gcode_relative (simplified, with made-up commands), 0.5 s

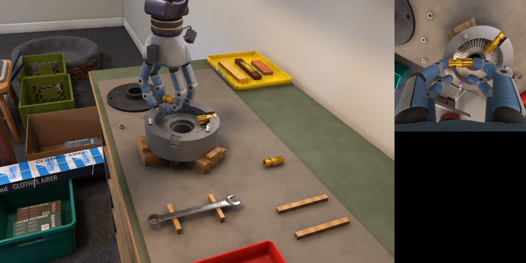R 798 242 123, 0 0 -100, 59 -81 0, 40, tips 18 -27 147, 18 29 147, -18 22 146, -18 -23 146. Base. Camera 617 -377 483, 31 77 -56, 94 -35 4

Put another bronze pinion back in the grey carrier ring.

G91 G1 X-18.2 Y7.7 Z-9.7 A0.1 B0.2 C-4.3 S25.1
